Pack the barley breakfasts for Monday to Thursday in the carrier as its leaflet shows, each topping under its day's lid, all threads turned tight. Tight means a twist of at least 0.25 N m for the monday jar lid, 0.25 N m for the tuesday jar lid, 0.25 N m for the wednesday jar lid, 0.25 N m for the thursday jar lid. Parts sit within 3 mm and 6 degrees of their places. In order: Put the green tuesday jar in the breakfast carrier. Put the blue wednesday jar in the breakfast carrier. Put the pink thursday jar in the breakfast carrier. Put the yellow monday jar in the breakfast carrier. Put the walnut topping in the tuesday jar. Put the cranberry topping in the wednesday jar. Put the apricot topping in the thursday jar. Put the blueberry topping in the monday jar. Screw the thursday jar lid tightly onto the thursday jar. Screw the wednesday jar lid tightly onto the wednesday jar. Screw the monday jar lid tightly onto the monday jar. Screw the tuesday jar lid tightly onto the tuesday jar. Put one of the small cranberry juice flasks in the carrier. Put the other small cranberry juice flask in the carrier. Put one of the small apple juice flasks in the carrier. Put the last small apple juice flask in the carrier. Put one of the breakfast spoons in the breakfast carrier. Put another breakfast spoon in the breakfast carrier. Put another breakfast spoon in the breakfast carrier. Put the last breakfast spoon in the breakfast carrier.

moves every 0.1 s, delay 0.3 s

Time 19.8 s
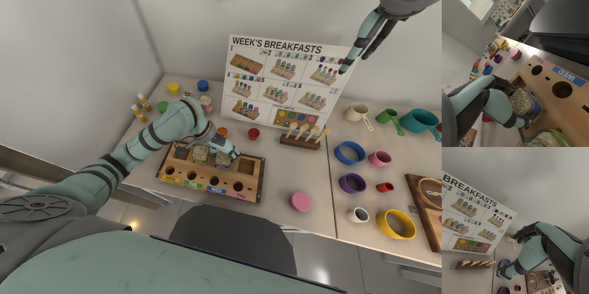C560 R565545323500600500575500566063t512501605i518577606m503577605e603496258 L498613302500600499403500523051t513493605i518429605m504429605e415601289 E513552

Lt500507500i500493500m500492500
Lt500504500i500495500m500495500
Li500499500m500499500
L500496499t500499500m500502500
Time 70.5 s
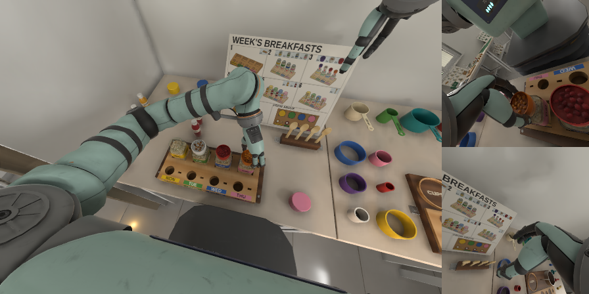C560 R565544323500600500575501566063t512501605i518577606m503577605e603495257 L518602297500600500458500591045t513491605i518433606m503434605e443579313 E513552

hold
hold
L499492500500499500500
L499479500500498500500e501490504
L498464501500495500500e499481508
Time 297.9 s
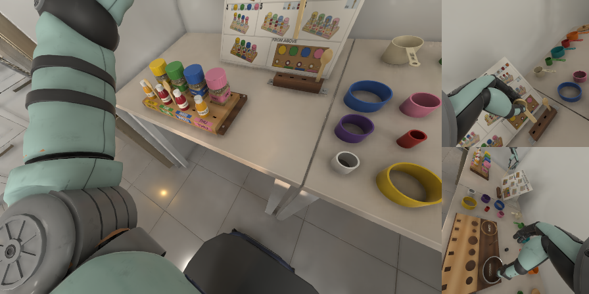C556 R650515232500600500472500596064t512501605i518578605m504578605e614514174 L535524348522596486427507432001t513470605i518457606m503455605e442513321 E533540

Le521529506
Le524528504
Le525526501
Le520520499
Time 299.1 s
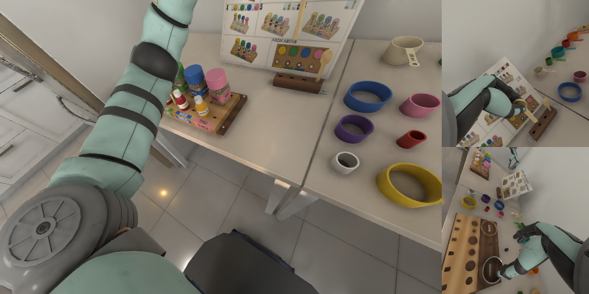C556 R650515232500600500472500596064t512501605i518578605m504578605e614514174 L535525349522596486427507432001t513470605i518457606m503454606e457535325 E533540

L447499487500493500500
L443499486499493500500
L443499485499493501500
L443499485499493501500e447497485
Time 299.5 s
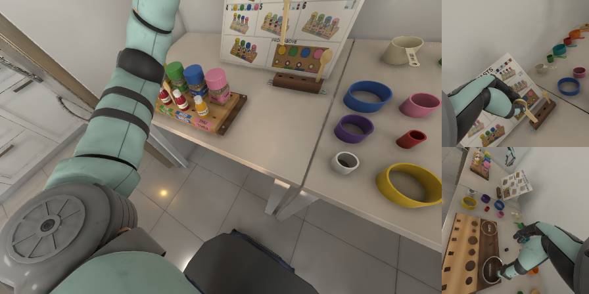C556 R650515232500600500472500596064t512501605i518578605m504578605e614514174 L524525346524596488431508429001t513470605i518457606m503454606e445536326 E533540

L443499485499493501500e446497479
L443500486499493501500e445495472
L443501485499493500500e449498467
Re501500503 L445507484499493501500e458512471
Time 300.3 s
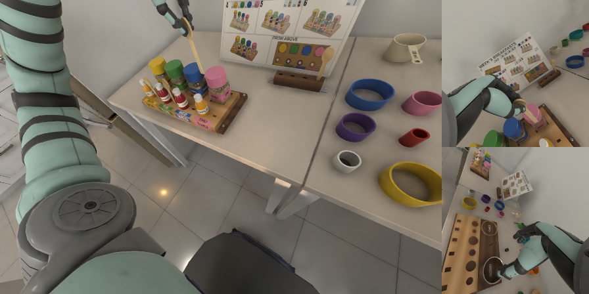C556 R650514232500600500472500596064t512501605i518578605m504578605e615514174 L475526333527596493448508415001t513470605i518457606m503454606e397537308 E533540

L487534496499495501500e496535488
L494526497499496501500e500525492
L498518498499497501500
L499510499
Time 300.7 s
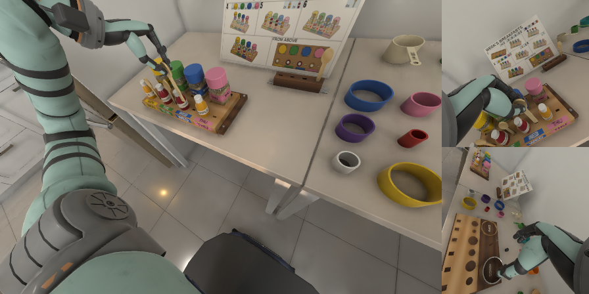C556 R650514232500600500472500596064t512501605i518578605m504578605e615514174 L459541329527596496457508410001t513470605i518457606m503454606e391558301 E533540

L499505499500499501500
hold
L499499499
hold
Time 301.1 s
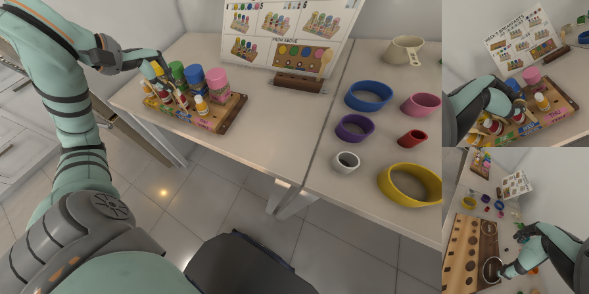C556 R650514232500600500472500596064t512501605i518578605m504578605e615514174 L458551329527596496461507408001t513470605i518457606m503454606e390567298 E533540

hold
hold
hold
L500499499
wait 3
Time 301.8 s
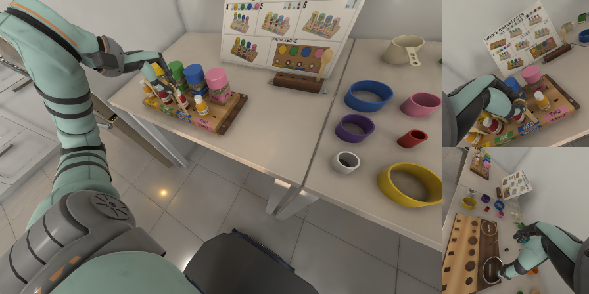C556 R650514232500600500472500596064t512501605i518578605m504578605e615514174 L458552329526596496462507408001t513470605i518457606m503454606e390567298 E533540

L502500504
L504502510500501500500
L505502513
L506502513e513508509
L504502510500501500500e512508508
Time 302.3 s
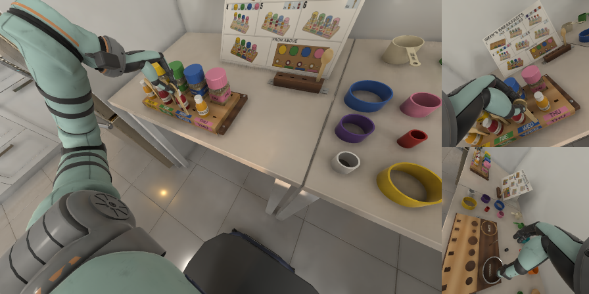C556 R650514232500600500472500596064t512501605i518578605m504578605e615514174 L459552330526596496462507408001t513470605i518457606m503454606e391567299 E533540

L502501506e507505504
L501500503e504504502
L500499501501500499500e503503501
Le502502501
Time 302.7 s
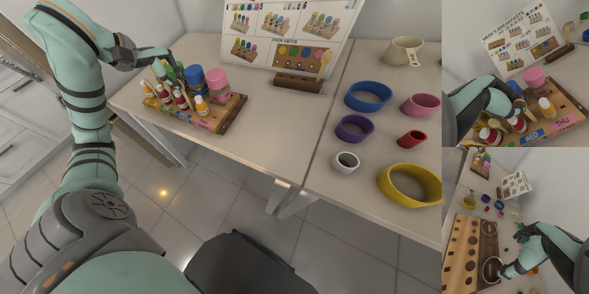C556 R650515233500600500472500596064t512501605i518578605m504578605e615514174 L461553335526596495460506408001t513470605i518457606m503454606e395569302 E533540

hold
hold
hold
L498499498
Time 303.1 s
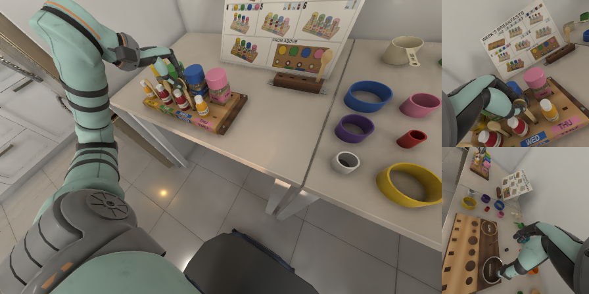C556 R650515232500600500472500596064t512501605i518578605m504578605e615514174 L462554337526596496460507409001t513470605i518457606m503454606e396570302 E533540

L498499498499499500500
L498500499
L499501500
L499501500
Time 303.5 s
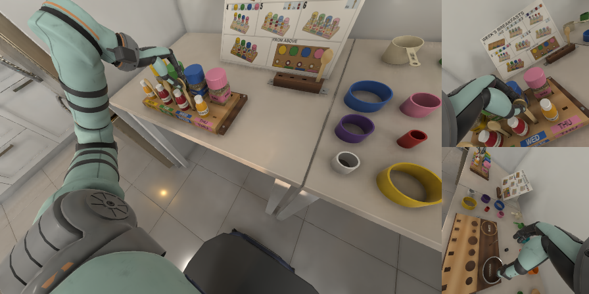C556 R650515232500600500472500596064t512501605i518578605m504578605e615514174 L462554337527596496460507409001t513470605i518457606m503454606e395570302 E533540

L499501500
L499502500
L499502499
L499501499
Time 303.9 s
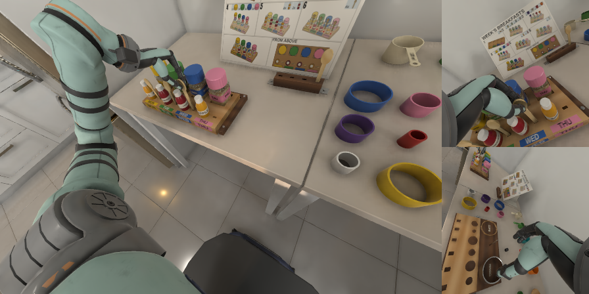C556 R650515232500600500472500596064t512501605i518578605m504578605e615514174 L461555337526596495461506408001t513470605i518457606m503454606e395571301 E533540

hold
L500500499
hold
hold
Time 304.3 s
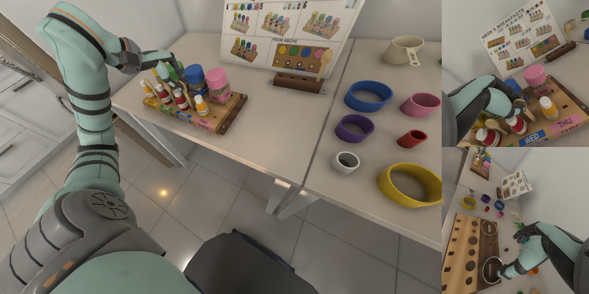C556 R650515232500600500472500596064t512501605i518578605m504578605e615514174 L461556337526596495461506408001t513470605i518457606m503454606e395572301 E533540

hold
L498502499
L497506499
L498507499e505511498
L498507498500499500500e505510499
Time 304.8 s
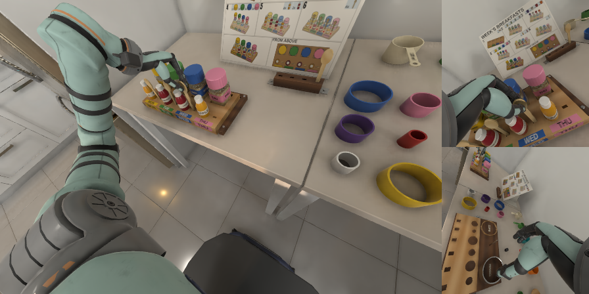C556 R650515232500600500472500596064t512501605i518578605m504578605e615514174 L462556337526596495461506408001t513470605i518457606m503454606e396572301 E533540

L499505498e503507499
L499503499e502504499
Le503502500
L499500499
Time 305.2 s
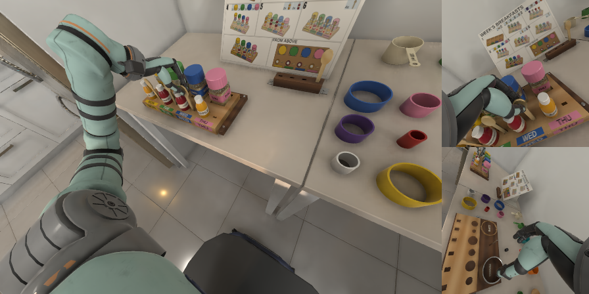C556 R650514232500600500472500596064t512501605i518578605m504578605e615514174 L461560336526596495461506408001t513470605i518457606m503454606e396576300 E533540

hold
hold
hold
Lt500497499i500503499
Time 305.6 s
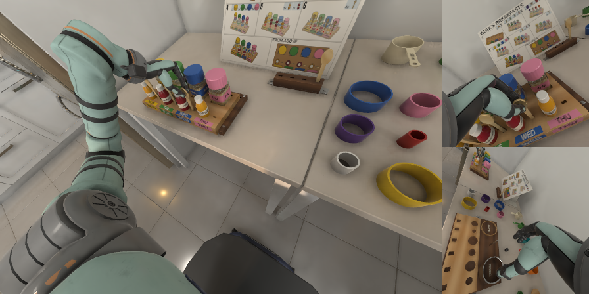C556 R650515232500600500472500596064t512501605i518578605m504578605e615514174 L461561336527596495462506408001t513470605i518457606m503454606e397578299 E533540

Lt499500500i500501500m500501500
Lt500501500i500499500m500499500
Lt500502500i500498500m500498500
Lt500502500i500497500m500497500
Lt500502500i500492501m500496500
Lt501508500i500485500m500491500
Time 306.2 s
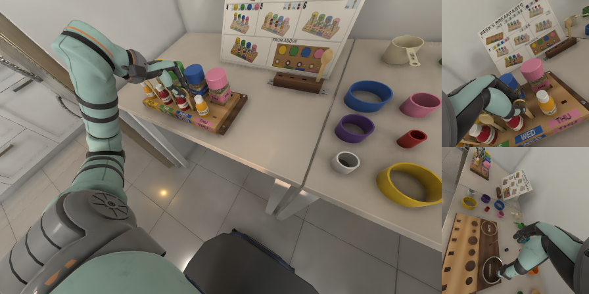C556 R650515232500600500472500596064t512501605i518578605m504578605e615514174 L461561337526596495462506408003t512471605i518456606m503454606e397578299 E533540

Lt501509499i500484499m500490499
Lt500505500i500490499
Lt500501500i500495499m500497500
Li500499500
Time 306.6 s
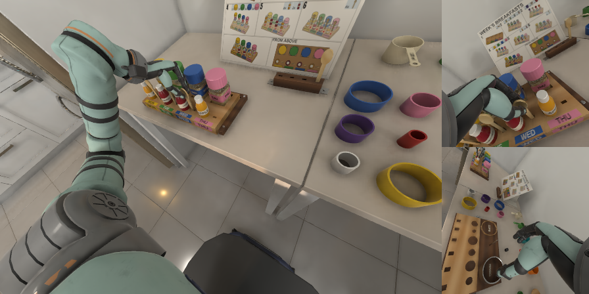C556 R650515232500600500472500596064t512501605i518578605m504578605e615514174 L461561337526596495462506408011t512474605i517452607m503449606e397578299 E533540

hold
L499492499
L499480499
L506471497501502502500
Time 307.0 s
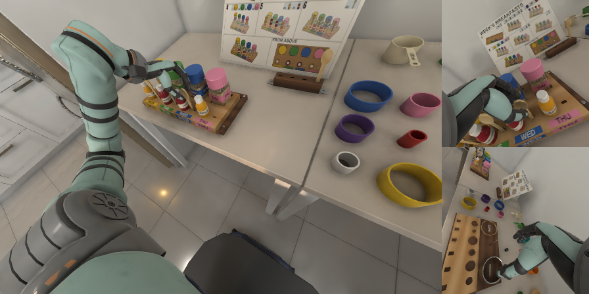C556 R650515232500600500472500596064t512501605i518578605m504578605e615514174 L461561337526596495462506408025t513479605i517442605m503442605e397578299 E533540

L518468493501507504500e503458520
L532474489501511506500e513460524
L543486485502514507500e521465524
L548493483503516508500e528470525
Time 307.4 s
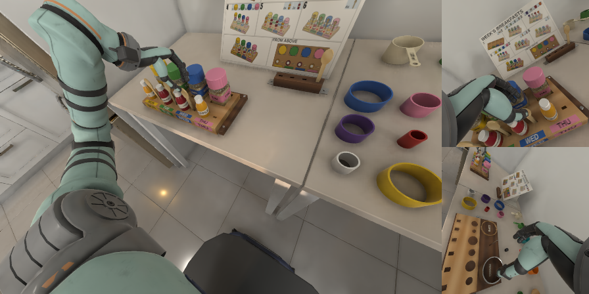C556 R650514232500600500472500596064t512501605i518578605m504578605e615514174 L462554336525597496460506408024t513479605i517442605m503442605e395568302 E533540

L550496482504517507500e538479527
L548497482504517506500e544487526
L543497484504515505500e545492522
L534498487503512504500e539497516
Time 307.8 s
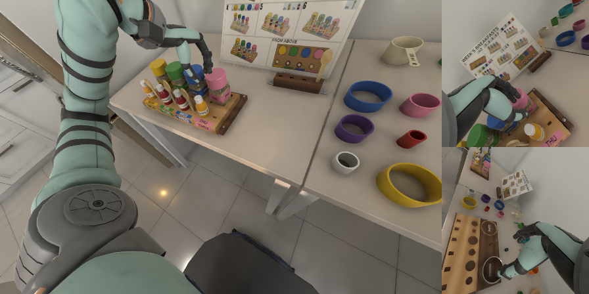C556 R650515232500600500472500596064t512501605i518578605m504578605e615514174 L482547330510599495440502420024t513479605i517442605m503442605e402551312 E533540

L523498490502508503500e529500511
L513498493502505501500
hold
hold
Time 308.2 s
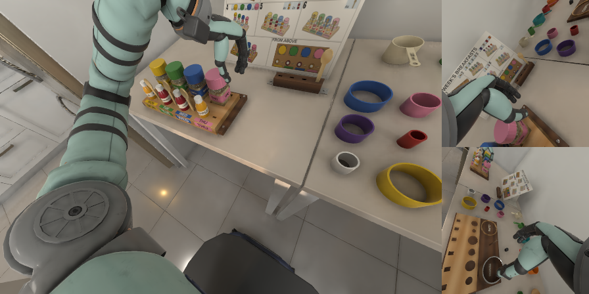C556 R650515232500600500472500596064t512501605i518578605m504578605e614514174 L499547324500600499425499434024t513479605i517442605m503442605e420545321 E533540

hold
R499499500 L500499500
R499500500e500496500 L500500500e502504499
Re499493497 Le501503497
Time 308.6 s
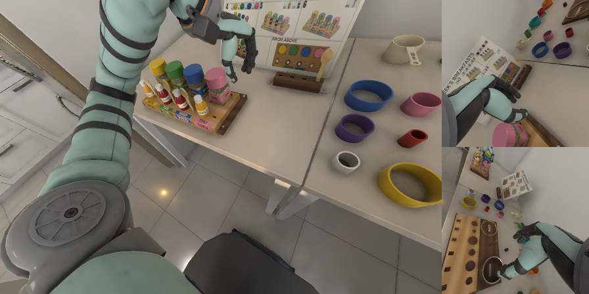C556 R650514232500600500472500596064t512501605i518578605m504578605e614514174 L501546323499600500423500436024t513479605i517442605m503442605e424544323 E533540

Re498491496 Le500503496
Re498489495 L498500499e500503495
Re498487493 Le500503493
R499500500e498485492 L499500500e501503491
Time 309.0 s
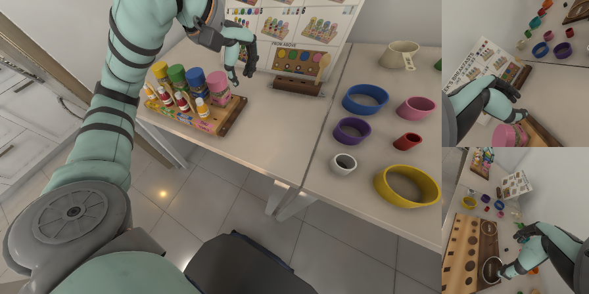C555 R651518233500600500472500596064t512501605i518578605m504578605e614515174 L502549324500600500423500436024t513479605i517442605m503442605e425547324 E533540

Re497482492 Le501504490
Re497481493 Le501503489
Re497481494 Le500503488
Re498481495 Le500502487
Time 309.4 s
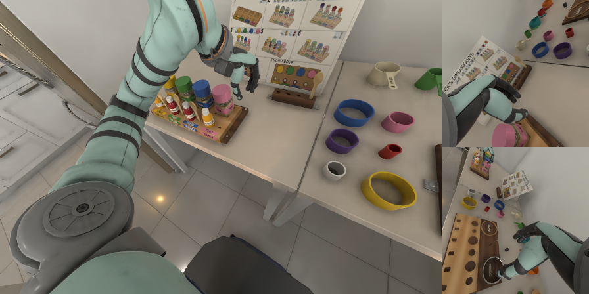C554 R654527237500600500473500596064t512501605i518578605m504578605e615519173 L506559329500600500423500437024t513479605i517442605m503442605e427557326 E533540

Re498482495 Le500502486
Re498481496 Le501501485
R499498499e498481496 L499499499500500500500e501501485
Re498482497 Le501500484
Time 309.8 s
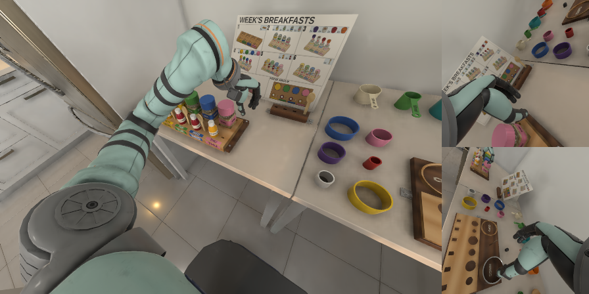C551 R657539241500600500474500596064t512501605i518578605m504578605e617522174 L510571334500600500422500437024t513479605i517442605m503442605e431569327 E533540

Re499482498 Le501499484
Re499482499 L499499500e500498484
Re499483499 L499498499e501498484
R498498499e499487500 Le501498487
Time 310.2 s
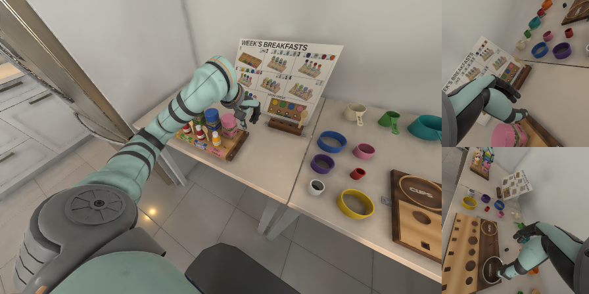C549 R661551246500600500474500597064t512501605i518578605m504578605e618526176 L514583340500600500422499438024t513479605i517442605m503442605e434580327 E533540

R498497499e500491501 Le500498491
R499497500e500494502 L499498500e500498494
Re500496502 Le501498497
hold
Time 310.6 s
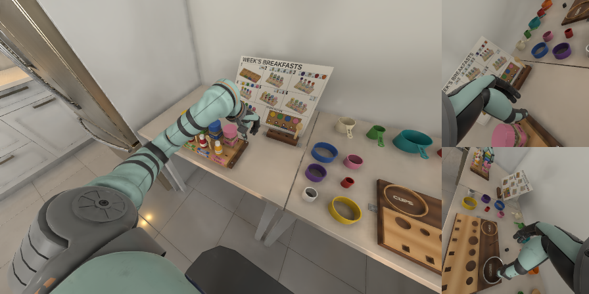C547 R663560249500600500475500597064t512501605i518578605m504578605e620527178 L517591344500600500421499438024t513479605i517442605m503442605e437588324 E533540

hold
hold
hold
hold
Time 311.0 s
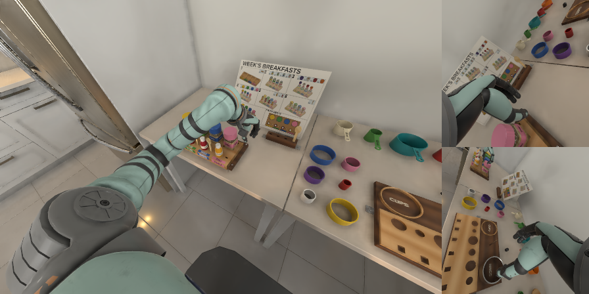C547 R664562251500600500475500597064t512501605i518578605m504578605e620528179 L518594345499600500421499438024t513479605i517442605m503442605e438590324 E533540

L511498505499498498500
L525499511498495496500
L538500517497493495500
L548500521497491494500
L552500522497491493500
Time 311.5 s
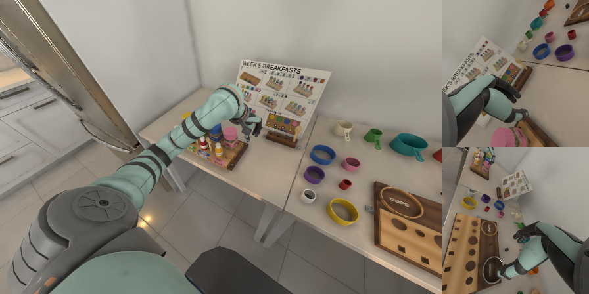C547 R664562250500600500475500597064t512501605i518578605m504578605e621528179 L522594347501600499423500436024t513479605i517442605m503442605e440590324 E533540

L552500522497491492500
L552500522498490492500
L551500521499490492500
L545500518499492493500
